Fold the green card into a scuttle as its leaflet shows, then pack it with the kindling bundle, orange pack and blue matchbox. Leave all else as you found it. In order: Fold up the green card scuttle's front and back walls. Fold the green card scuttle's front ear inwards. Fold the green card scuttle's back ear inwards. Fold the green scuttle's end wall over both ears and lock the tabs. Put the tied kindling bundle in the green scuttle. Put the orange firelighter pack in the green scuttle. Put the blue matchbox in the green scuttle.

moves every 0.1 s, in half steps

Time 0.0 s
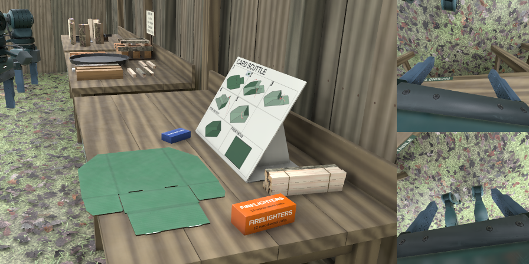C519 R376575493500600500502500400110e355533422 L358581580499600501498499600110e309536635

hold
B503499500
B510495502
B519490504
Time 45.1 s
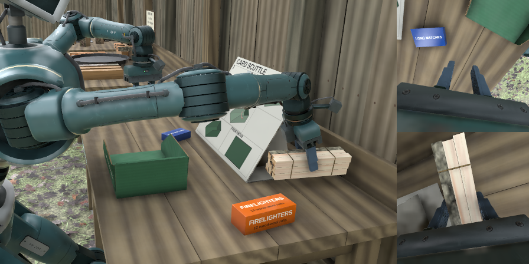C519 R567599484531593520520514403052e498542420 L455590566500600500413500450034e391531607

R492464494500504500500
R478432486500508500500
R448434466499518502500
R418466449498530503500
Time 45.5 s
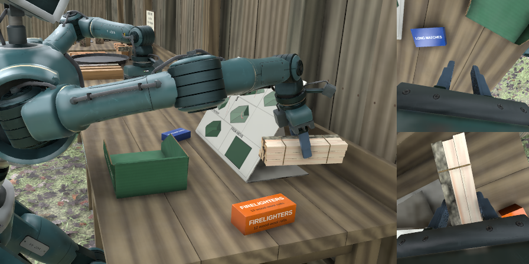C519 R559589480532593516511513401052e496536414 L455590566500600500413500450034e391531607

R404486438498536503500
R401490439496538502500e468462429
R397490448495538504500
R394490458496538505500
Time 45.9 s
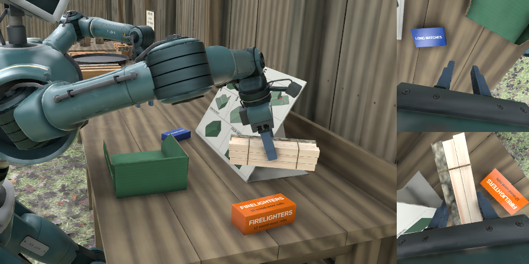C519 R538586469534594505484511402052e490528399 L455590566500600500413500450034e391531607

R391490476496540505500
R392490494495540504500
R391490516495540504500e493462532
R392490534496540502500e499458554
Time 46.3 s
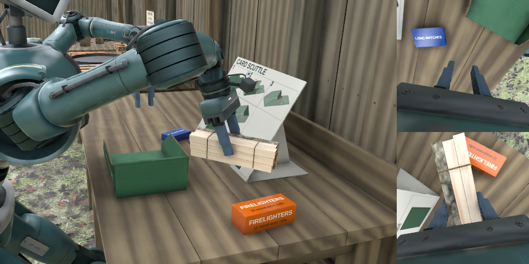C519 R516584469532595493456508411052e487522399 L455590566500600500413500450034e391531607

R394490545496538502500e501458573
R398490553496538502500e499460584
R399490555496538502500e493462592
R398488556496536502500e489466594
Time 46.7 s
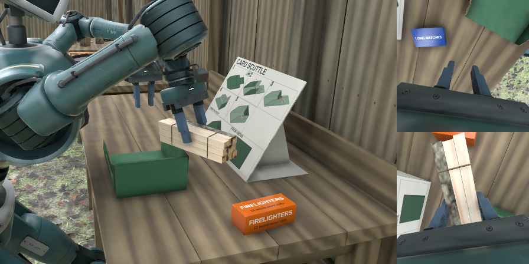C519 R495582480528594482433505426052e487514415 L455590566500600500413500450034e391531607

R396488555496536502500e482468594
R397490558498538503500e477472595
R398490556498538503500e471476593
R398490556498536503500e466480592
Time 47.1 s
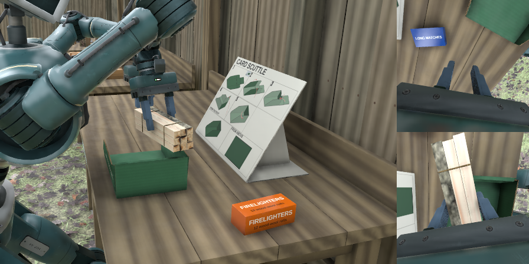C519 R473580492520594473416502446052e482508435 L455590566500600500413500450034e391531607

R398490556497536500500e460484590
R401498556497536500500e458490586
R418530546499530502500e467506578
R443566532499520502500e484522568
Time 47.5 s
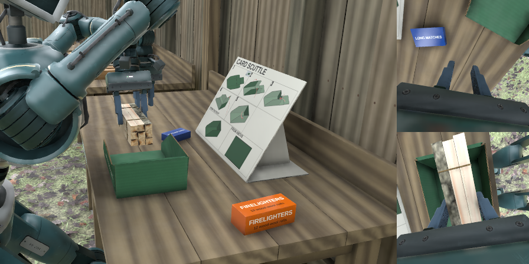C519 R454584503512594468406501467052e474506454 L455590566500600500413500450034e391531607

R471596516499510502500e499536554
R491604506e508544543
R500596500e509542534
R500578500
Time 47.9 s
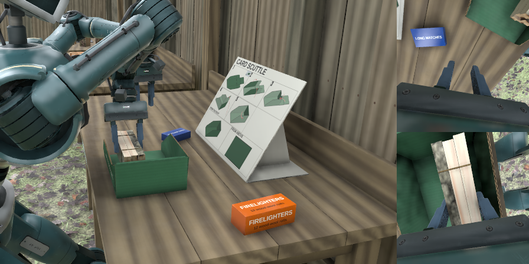C519 R452604504511594467405500469052e475514464 L455590566500600500413500450034e391531607

R500556500
R500538500500500500510
R500520500
hold
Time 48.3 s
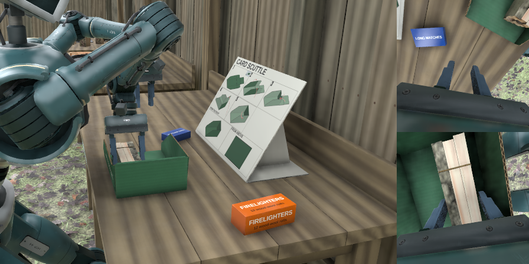C519 R452612504511594467405500469062e476519467 L455590566500600500413500450034e391531607

hold
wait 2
R500464500
R503426500502502501530
R509404494500506500500
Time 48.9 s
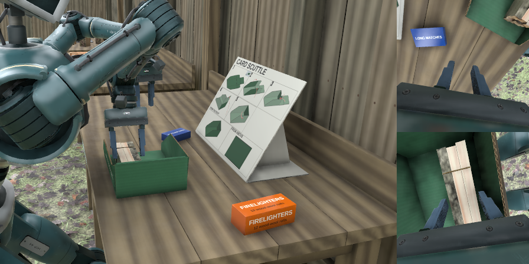C519 R452604505510594468405500470062e476515464 L455590566500600500413500450034e391531607

R521406486500510500500
R544432471501520498500
R566466455504532498500e522478424
R578490446503538500500e527488420
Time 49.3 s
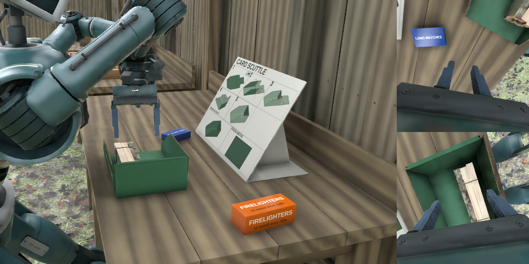C519 R461590498507595468401501484092e478508451 L455590566500600500413500450034e391531607

R579498444503538500500
R578500446502538497500
R578500446502538497500
R578500449504538498500
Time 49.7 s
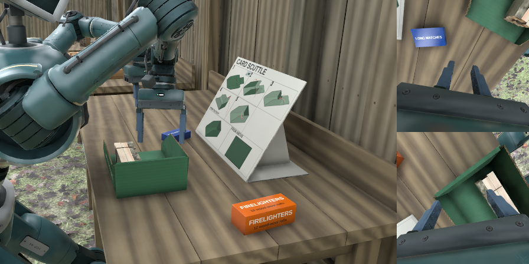C519 R477589487499595470401502512092e483509434 L455590566501600500413500450034e391531607

R578500449504538498500
R580500447504538498500
R580500447502538497500
R578500449502538497500
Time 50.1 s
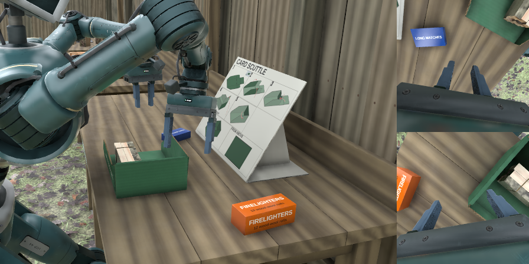C519 R494590475491596474408502539092e486512420 L455590566500600500413500450034e391531607

R577500450504538498500e511528446
R578500449504538498500e512534444
R580500447504538498500e516544449
R578500449501538498500e511538458
